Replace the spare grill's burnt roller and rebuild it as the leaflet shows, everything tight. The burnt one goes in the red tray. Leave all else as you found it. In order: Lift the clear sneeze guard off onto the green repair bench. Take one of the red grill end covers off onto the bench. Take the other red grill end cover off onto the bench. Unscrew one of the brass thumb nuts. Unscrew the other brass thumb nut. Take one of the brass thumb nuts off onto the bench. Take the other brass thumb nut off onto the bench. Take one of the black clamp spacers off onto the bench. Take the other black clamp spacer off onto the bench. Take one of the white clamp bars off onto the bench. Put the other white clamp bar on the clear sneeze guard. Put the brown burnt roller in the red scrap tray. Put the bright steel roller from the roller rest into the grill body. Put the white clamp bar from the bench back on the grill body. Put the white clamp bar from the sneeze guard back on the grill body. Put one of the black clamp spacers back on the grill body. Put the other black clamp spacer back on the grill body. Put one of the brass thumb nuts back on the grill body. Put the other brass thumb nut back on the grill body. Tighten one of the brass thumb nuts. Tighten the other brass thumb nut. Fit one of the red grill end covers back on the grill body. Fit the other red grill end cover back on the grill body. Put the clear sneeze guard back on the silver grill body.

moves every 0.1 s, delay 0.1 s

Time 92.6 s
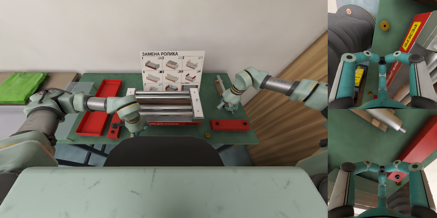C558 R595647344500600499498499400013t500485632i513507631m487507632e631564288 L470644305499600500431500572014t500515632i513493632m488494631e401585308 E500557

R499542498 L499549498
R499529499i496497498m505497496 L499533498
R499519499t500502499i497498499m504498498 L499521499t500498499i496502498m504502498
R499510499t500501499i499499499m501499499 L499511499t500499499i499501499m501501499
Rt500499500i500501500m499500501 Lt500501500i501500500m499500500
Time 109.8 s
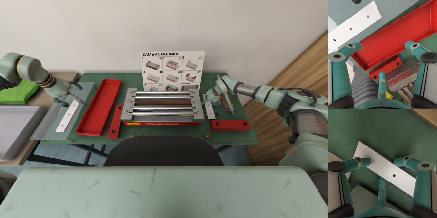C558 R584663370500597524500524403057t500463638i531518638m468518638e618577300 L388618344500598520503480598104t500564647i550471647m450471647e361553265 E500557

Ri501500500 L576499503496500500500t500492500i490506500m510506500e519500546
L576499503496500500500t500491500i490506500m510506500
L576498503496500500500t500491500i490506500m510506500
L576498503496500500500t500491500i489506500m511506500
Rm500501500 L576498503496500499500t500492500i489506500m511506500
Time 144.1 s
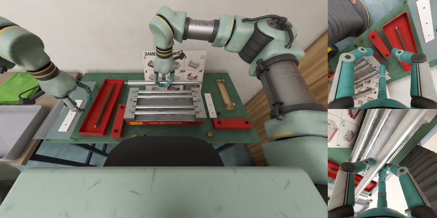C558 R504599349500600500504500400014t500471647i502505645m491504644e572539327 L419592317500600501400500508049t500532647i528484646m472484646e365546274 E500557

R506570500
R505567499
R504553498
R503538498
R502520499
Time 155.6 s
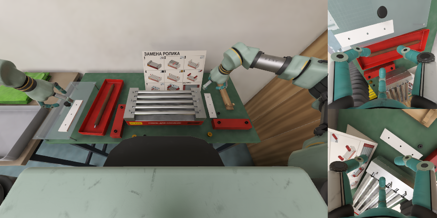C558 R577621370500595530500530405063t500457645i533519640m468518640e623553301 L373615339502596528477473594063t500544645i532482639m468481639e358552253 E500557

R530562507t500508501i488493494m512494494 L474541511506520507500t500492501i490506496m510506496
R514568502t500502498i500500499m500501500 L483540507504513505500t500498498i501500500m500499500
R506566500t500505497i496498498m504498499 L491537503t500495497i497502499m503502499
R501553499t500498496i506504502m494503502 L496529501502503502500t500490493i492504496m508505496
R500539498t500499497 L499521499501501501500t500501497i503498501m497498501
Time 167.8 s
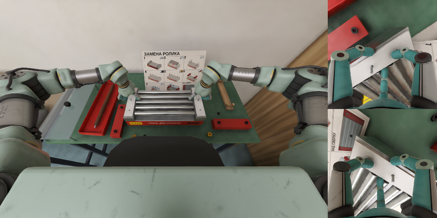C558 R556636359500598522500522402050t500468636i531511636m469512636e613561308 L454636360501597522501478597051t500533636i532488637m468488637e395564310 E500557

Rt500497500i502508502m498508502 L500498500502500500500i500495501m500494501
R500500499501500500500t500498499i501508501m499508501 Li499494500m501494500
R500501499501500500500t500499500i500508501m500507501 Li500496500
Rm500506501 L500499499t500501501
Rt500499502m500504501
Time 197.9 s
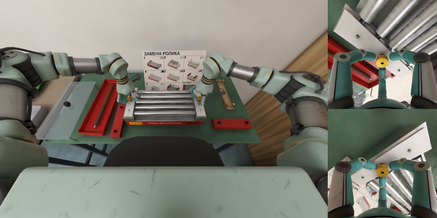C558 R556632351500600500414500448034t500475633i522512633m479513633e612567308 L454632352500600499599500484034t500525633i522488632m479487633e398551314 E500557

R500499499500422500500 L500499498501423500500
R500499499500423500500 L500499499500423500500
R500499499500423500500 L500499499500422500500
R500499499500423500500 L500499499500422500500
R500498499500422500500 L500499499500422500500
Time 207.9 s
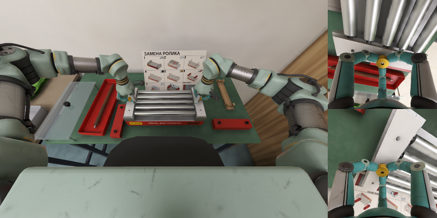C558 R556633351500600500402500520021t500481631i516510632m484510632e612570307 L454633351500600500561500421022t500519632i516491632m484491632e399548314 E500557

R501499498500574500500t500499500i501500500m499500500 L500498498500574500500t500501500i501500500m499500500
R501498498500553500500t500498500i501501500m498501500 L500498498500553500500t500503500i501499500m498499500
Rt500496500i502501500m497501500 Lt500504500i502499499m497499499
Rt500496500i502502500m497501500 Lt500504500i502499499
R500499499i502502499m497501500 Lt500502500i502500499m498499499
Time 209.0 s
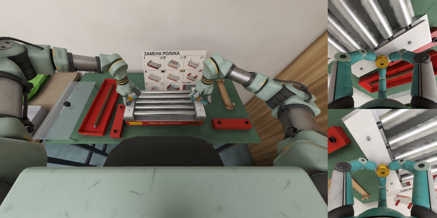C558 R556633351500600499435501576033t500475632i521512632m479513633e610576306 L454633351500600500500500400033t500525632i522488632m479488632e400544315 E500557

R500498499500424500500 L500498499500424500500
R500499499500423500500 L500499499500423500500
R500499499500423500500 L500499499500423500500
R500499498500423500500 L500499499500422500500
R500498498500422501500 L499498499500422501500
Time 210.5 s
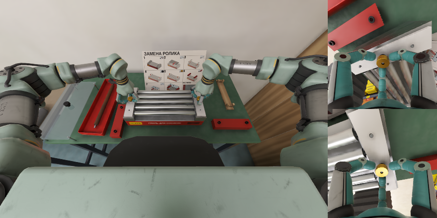C558 R556633351500600500578500437034t500475632i521512632m479512633e611554310 L454633351500600499482501598033t500525633i522488632m479488632e396563312 E500557

R500498499500422500500 L500499499500422500500
R500498499500422500500 L500498499500422500500
R500498498500422500500 L500498499500422501500
R500499499500423500500 L500499498500423501500e506524497
R500499499500423500500 L501499498500423500500
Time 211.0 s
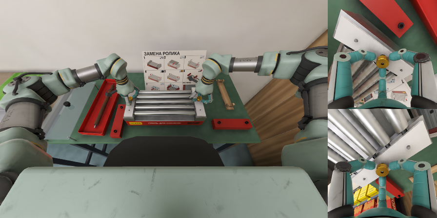C558 R556633351500600500590500543034t500475632i521512632m479512633e609548312 L453633352501600500404501526033t500525633i522488632m479488632e396570310 E500557

R500499499500423500500t500505500i496498500m504497500 L501499498500423500500t500494500i496502500m504502500
R500499499500422500500 L500499499500422500500
R500498498499449500500t500505500i496498500m505497500 L500499499500449500500m504502500
R500498499499497500500t500503500i496497500m505498500 L500499499500497500500t500497500i496502500m499500500
R501499498500541500500t500498500i501500500m502499500 L500499498500541500500t500501500i500499500m500501500
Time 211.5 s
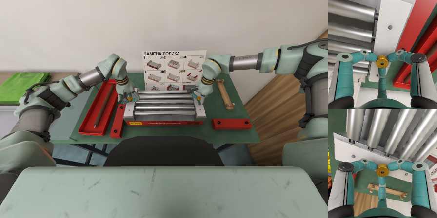C558 R556633351500600500507500600026t500479633i518511632m482510633e607544313 L454633352500600500430500428026t500520633i519490632m482489633e398580308 E500557

R501499499500566500500t500501498i496497497m504498497 L500499499500566500500t500498498i496502498m505503497
R501499498500575500500t500505496i492496494m508494493 L500499499501575500500t500495496i492504495m511506494
R500499499500577500500t500508495i488493492m511493491 L500499499500577500500t500492495i489507493m513507492
R500498498500578500500 L500498498500578500500t500493496m511506493
R500498498501578500500i489495494m510494494 L500498498500578500500
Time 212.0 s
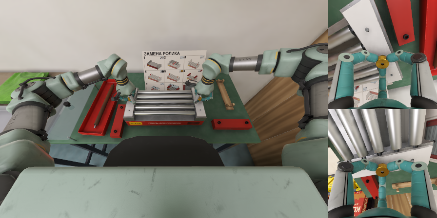C558 R556633351500600499576501564022t500480631i517509631m484509632e609547312 L454633351500600500400500501022t500519632i516491631m483491632e397573309 E500557

R500498498501578500500 L500498498500578500500i491505494
R500498499500578500500 L500498498500577500500
R500498499500577500500 L500498499500577500500
R501498499500577500500 L500498499500577500500
R501498499500578500500 L500498498500578500500
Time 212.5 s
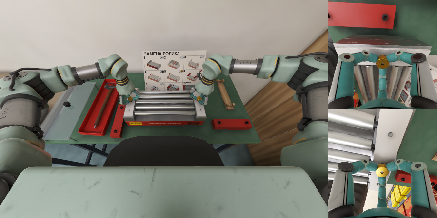C558 R556633351499600500591500459022t500480631i517509631m484509632e611553310 L454633351500600500458500591022t500519632i516491631m483491632e396565311 E500557

R501498499500578500500 L501498498500578500500
R501498499500578499500 L501498498500578500500
R501498499500578499500 L501498498500577500500
R501498499500578500500 L500498498500577500500
R501498499501578500500 L500498498500578500500
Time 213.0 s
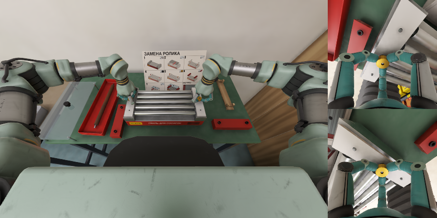C558 R556633351500600500502500400022t500480631i516509631m484509632e612559309 L454633351500600500563500577022t500519632i516491631m483491632e397557313 E500557

R501498499501578500500 L500498498500578500500
R502498499500577500500i491494494m511495493 L500498498500578500500
R502498499500577500500 L500498497500577500500
R502498498500578500500 L500498497500577500500
R501498498500578500500 L500498497500577500500
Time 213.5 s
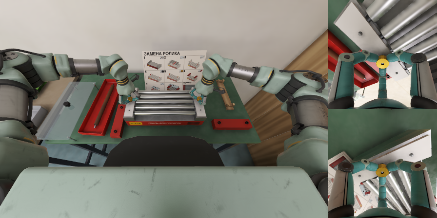C558 R556633351500600500411500454022t500481631i517509632m484510632e612567307 L454633351500600500597500476022t500519632i516491631m483491632e398551314 E500557

R501498498500578500500 L500498498500578500500
R501498498500578500500t500503499i495497497m506497497 L500498498500578500500t500497498i495503497m505503497
R501498498500578500500t500501500i499500500m500499500 L500498498500578500500t500501500i500501500m500501500
R501498498500564500500t500498500i501501500m499500500 L500498498500564500500t500502500i501500500m499500500
R501499498500540500500t500497500i501501500m497501500 L500498498500540500500t500503500i502499500m498499500
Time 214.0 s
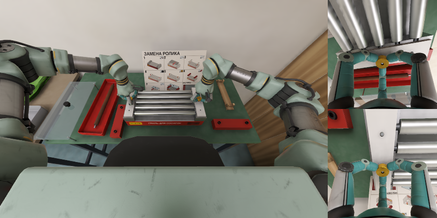C558 R556633351500600500421500561023t500481632i518510632m484511633e611575306 L454633351500600500521500402023t500520632i517491632m483491632e400545315 E500557

R500499498500518500500t500496499i502501499m497501499 L500498498500518500500t500504500i503499500m497498500
Ri502501499m497501499 Lt500503500m498498499
Ri501501499
Li501499500m499499500
R500499499500496500500t500499501i500501500m498501500 L500499499500496500500
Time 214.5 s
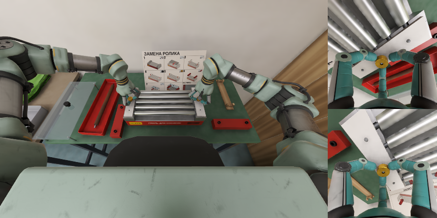C558 R556633351500600500447500585031t500476631i521511632m480512632e610578306 L454633351500600500485500401031t500524632i520489632m480489632e401544315 E500557

R500499499500476500500 L500499499500477500500t500501501m499499501
R500499499500453500500i501501501m499500501 L500499499500455500500
R500498499500435500500t500500501 L500499499500438500500i501499501
R500498499500428500500t500500501 L500498499500431500500
R500498499500426500500 L500499499500429500500
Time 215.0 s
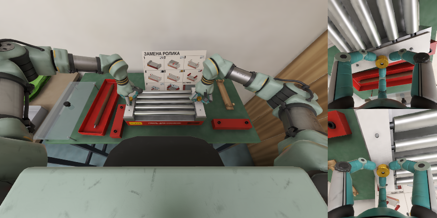C558 R556633351500600500417500555033t500475632i521512632m479513633e611575306 L454633352500600500526500403033t500525633i521488632m479488632e400546315 E500557

R500499498500426500500 L499499499500428501500
R500499498500425500500 L499499499500428501500
R500499498500425500500 L500499498500428500500
R500498499500425500500 L500498498501428500500
R500498499500425500500 L500499498501428500500
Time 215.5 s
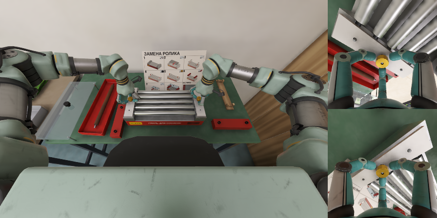C558 R556633351500600500412500453033t500475633i522512633m479513633e612567308 L453633352500600500596500473034t500525633i522488633m479488632e398551314 E500557

R500498499500425500500 L500498499500428500500
R500498499500426500500 L500499499500428500500
R499498499500426500500 L500499499500428500500
R500499499500426500500 L500499499500428500500
R500499499500425500500 L500499499500428500500
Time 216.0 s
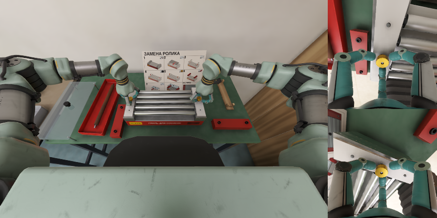C558 R556633351500600500500500400033t500475633i522512633m479513633e612560309 L454633352500600500572500570034t500525633i522488633m479488632e397557313 E500557

R500499499500425500500 L500499499500428500500
R500498499500425500500 L500499499500428501500
R500498499500425500500 L500499498500428500500
R500498499500425500500 L500498498500428500500
R500499499500425500500 L500499498500428500500
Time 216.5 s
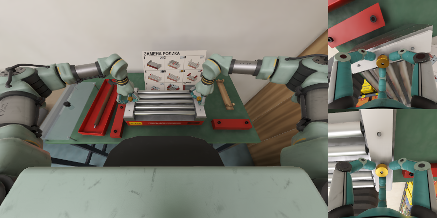C558 R556633351500600500589500454033t500475633i522512633m479513633e611553310 L454633352500600500476500597034t500525633i522488633m479488632e396563312 E500557

R500499498500426500500 L500499499500428500500
R500498499500426500500 L500499499500428500500
R500499499500425500500 L500499499500428500500
R500498499500425500500 L500499499500428500500
R500499499500425500500 L500499499500428500500
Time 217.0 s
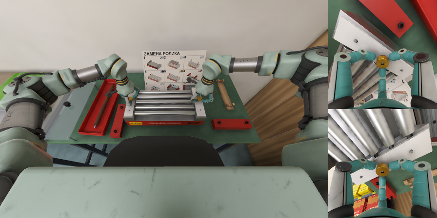C558 R556633351500600500582500557033t500475633i522512633m479513633e609548312 L454633351501600500404501528034t500525633i522488633m479488632e396571310 E500557

R500498499500425500500t500504500i496498500m504497500 L500499499500428500500t500495500i496502500m503502500
R500499498500425500500t500505500 L500498499500428500500t500494500i495503500m504502500
R500498499500429500500t500505500i496498500m505497500 L500498499500432500500m504502500
R500499499500449500500t500504500i496497500m505497500 L500499499500452500500t500496500i495503500m504502500
Rt500499499i499499499m501500499 L500499498500474500500t500502499i499500499m500501499
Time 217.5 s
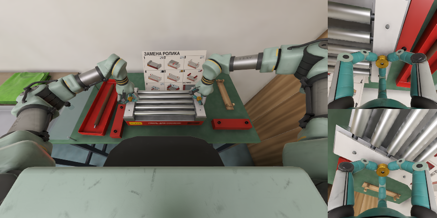C558 R556633351500600500489500599026t500480633i519511633m482510633e607543313 L454633352500600500427501431026t500520633i518490633m482489633e398579308 E500557

Rt500504496i491494494m509495493 Lt500496496i490505493m508506494
Rt500511492i484490487m517491486 Lt500489492i482509486m516510487
Rt500513491i481489485m519490485 Lt500484490i478512482m522513483
Rt500509495i485491490m514493491 Lt500486491m521512484
Rt500509495i485491490m514493491 Li480511484
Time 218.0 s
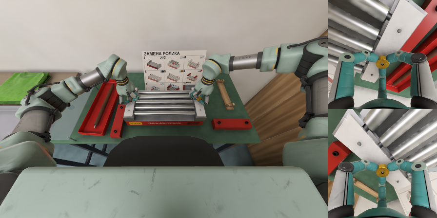C558 R556633351500600500466500594021t500481631i517510631m485508631e607542312 L454634351500600500445500417021t500518631i516492631m483490631e398581307 E500557

Lt500487492
R500497498500512500500t500510494i484490489m515492489 L500497498500512500500
R500497498500534500500i484490488m516492489 L500497498500534500500
R500497498500554500500t500511494i483490488 L500498499500554500500
R500497498500565500500t500511493i483490487m516491488 L500498499501566500500
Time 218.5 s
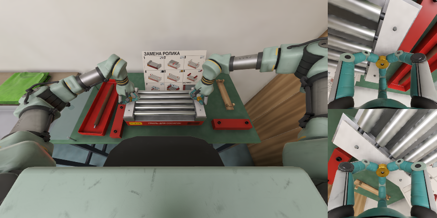C558 R556633351500600500487500599021t500481631i517510632m485508631e607543312 L454634351500600500428500430021t500518631i515491631m483491631e398579308 E500557

R500497498500569500500t500512493i481490486m517490487 L500497499501569500500
R500498498500570500500t500514491i480489484m519489485 L500497499500570500500
R500498499500571500500 L500497499500570500500
R500497499500571500500 L500498499500571500500
R500497499500571500500i480488484 L500498498500571500500
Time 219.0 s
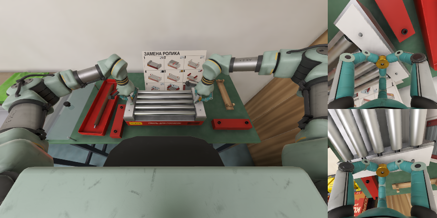C558 R556633351500600499576501565020t500481631i517510631m485508631e609547312 L454634351500600500403500523021t500518631i515491631m483491631e397572310 E500557

R500497499500571499500 L500497498500571500500
R500497499500571499500e500510500 L500497498500571500500t500487491m521510484
R501497499501571500500 L501497498500571500500
R501497499501571500500 L501497498500571500500
R501497499501571500500 L501497498500570500500
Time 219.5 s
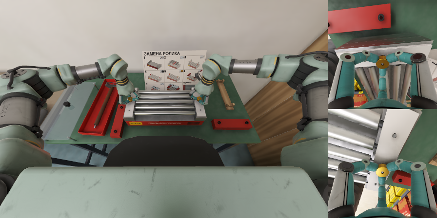C558 R556633351500600500595500469020t500481631i516509631m485508631e611552310 L454634351500600500469500595021t500518631i515491631m483491631e396564311 E500557

R501497499500571500500 L501497498500570500500
R501497499500571500500 L501497498500570500500
R502497499500571500500 L501497498500571500500i481512485m521509485
R502497499500571500500 L500497497500571500500
R502497499500571500500 L500497497500571500500
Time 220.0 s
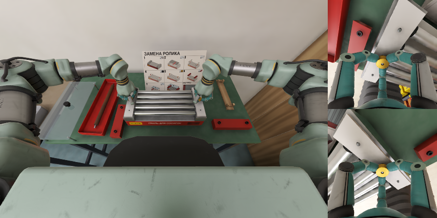C558 R556633351500600500522500403020t500481631i516509631m484508632e612558309 L454634351500600500565500576021t500518631i516492631m484491631e397557312 E500557

R502497499500571500500 L500497497500571500500
R502497498500566500500 L500497498500566500500
R502497498500557499500 L500497498500557500500
R502497498500549499500 L500497498500549500500
R502497498500545500500 L500497497500544500500
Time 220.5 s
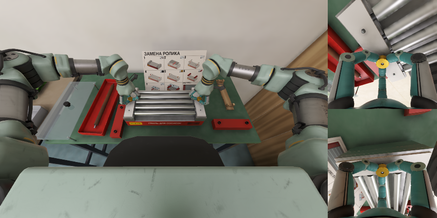C558 R556633351500600500435500424020t500482631i516510631m484508632e612564308 L454634351500600500600500492021t500519631i516492632m484491631e398552313 E500557

R502497498500543500500 L500497497500543500500
R502497498500543500500 L500497497500542500500
R502497497500542500500 L500497498500542500500
R501497497500542500500e498507500 L500497498500542500500
R501497497500542500500 L500497498500543500500
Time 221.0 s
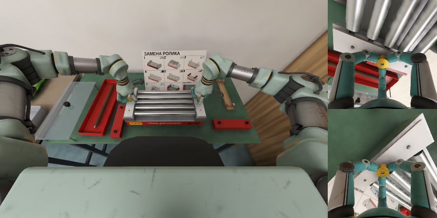C558 R556633351500600500403500477020t500482631i517509632m485509632e612568307 L454634351500600500576500435021t500518631i516492632m484491631e399549314 E500557

R501497497500543500500 L500497497500543500500
R501497497500543500500 L500497497500543500500
R501497497500543500500 L500497497500542500500
R501497497500543500500 L500497498500542500500
R501497497500543500500i478491483m517486484 L499497498501543500500
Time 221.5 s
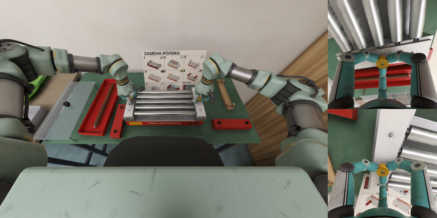C558 R556633351500600500407500537021t500482631i519507632m486510632e611571306 L454633351500600500525500403021t500518631i515491632m483492631e400545314 E500557

R500497496500538500500 L499497498501538500500m522507485
R500497496500529500500 L499497498500529500500
R500497496500521500500 L499497498500521500500
R500498498500495500500t500513491i475493483m515483484 L500498498500495500500i483516484m523505484
hold
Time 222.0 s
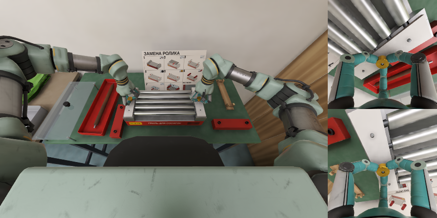C558 R556633351500600500432500574021t500482631i520506632m488512631e611575306 L454633351500600500481500402021t500518631i514489632m482493631e401543315 E500557

Ri475495482m514482484
R500498498
L500498498
L500498498500503500500
L500498498500510500500
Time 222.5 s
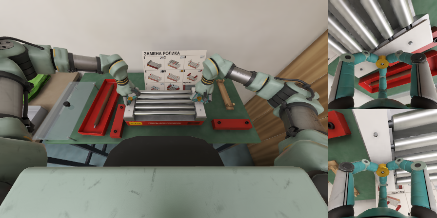C558 R556633351500600500424500565021t500482631i518508631m486510631e611574306 L454634351500600500493500400021t500518631i515490632m483492631e401544315 E500557

L500498498501518500500
L500498498501524500500i483516484m523505485
Ri476494483m515483484 L500498498500523500500
R500498498500500500500 L500498498500497500500
hold
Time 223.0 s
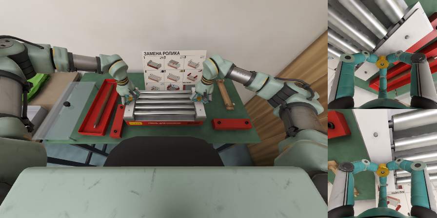C558 R556633351500600500424500565021t500482631i518508631m486510631e611574306 L454634351500600500469500405021t500518631i515489632m483492631e401543315 E500557

Li484518484m524504484
hold
hold
Ri475495483m515482484 L500498498500500500500t500489493i484512487m518507488
L500499498500499500500t500496497i494506496m508502496
L500499498500498500500t500501500i500500501m500501500
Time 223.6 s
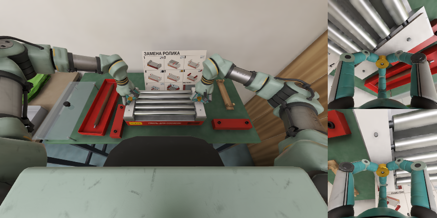C558 R556633351501600500423500564021t500482631i518508631m486509631e611574306 L454634351500600500480501402021t500518631i516491632m484490631e401544315 E500557

L501499498500497500500t500502500i501500500m499499500
L500499498500497500500t500503500i502499500m498499500
L500499498500494500500t500504500i503499500m498498500
L500499499500479500500i503499500m498498500
L500498499500461500500t500501500
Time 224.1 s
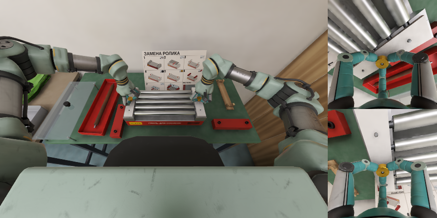C558 R556633351501600500423500564021t500482631i518509632m486509632e611574306 L454634351501600500485500401027t500522631i519489633m481489632e401544315 E500557

Ri475495483m515481484 L500498499500445500500
L500497499500436500500t500501501i501499500m499500500
L500498499500432500500i501499500
L500498499500431500500m499500501
L500498499500430500500m499499501
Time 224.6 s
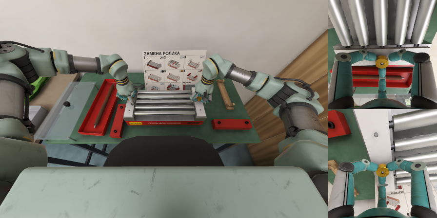C558 R556633351501600500423500564021t500482631i518509632m484507632e611574306 L454633351500600500555500417032t500524632i521488633m480488632e399547314 E500557

R500498500m519492486 L500498499500430500500t500496501i496502500m503502501
L500498499500430500500t500495501m504502500
Rt501512492i476493482m519494486 L500498499500434500500i496503500m505503500
L500498499500453500500t500496500i496503500m505503500
L500499499500474500500t500501499i499500499m501501499
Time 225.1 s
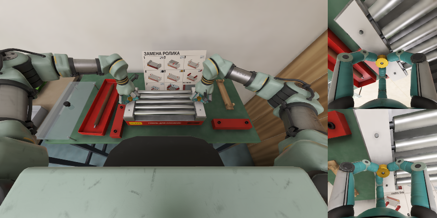C558 R556634351500600500423500564020t500483631i517510631m482502631e611574307 L454633352500600500600500502026t500520633i519490633m482489633e398552314 E500557

Rm520494486 Lt500495496i490504494m509506494
Lt500489492i481508486m516510486
Lt500484489i477511481m521513481
Ri476492482m521495486 Li478510483m520512483
Lt500486491
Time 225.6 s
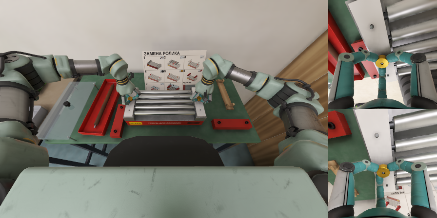C558 R557634351500600500424500564020t500483631i517510631m483502631e611574306 L454633352500600500597500525021t500519631i517491632m484491632e398553314 E500557

hold
hold
R499498500t500511493i476491482m521496486
L500496498
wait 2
Ri476491482m522497486 L500496498500516501500
L500496498500531501500
L501496498500543501500
L501496498500545500500
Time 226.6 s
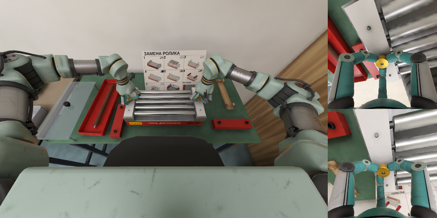C558 R557634351500600500424500565020t500483631i518510632m484503631e611574306 L454633352500600500599500511021t500519631i516490632m483492632e398553313 E500557

L500496498500538500500i481514484m522508483
Rt500510493m522498486 L500496498500528500500
L500496498500521500500i484518484m525504483
L500496498500518500500
R500498498 L500499499500495500500i486520483m525501483
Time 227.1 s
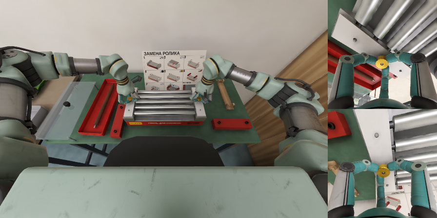C558 R557634351500600500424500565020t500483631i518510632m484504631e611574306 L454633351500600500593500463021t500518631i512485631m481498631e398550314 E500557

hold
Rt500510494i476490481m523499486 L500498499i486522483m526500483
R499498499 L500498499
hold
L500498499500508500500
